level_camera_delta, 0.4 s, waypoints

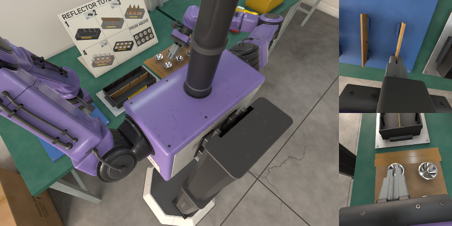R 27 666 741, -47 71 -53, -75 0 66, 4. L -325 671 392, 0 100 0, 73 0 68, 2. Base. Camera 726, 2 86 52, 100 -3 0

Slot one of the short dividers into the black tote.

R500500500500500500503 L546460544500500500498 B500500500
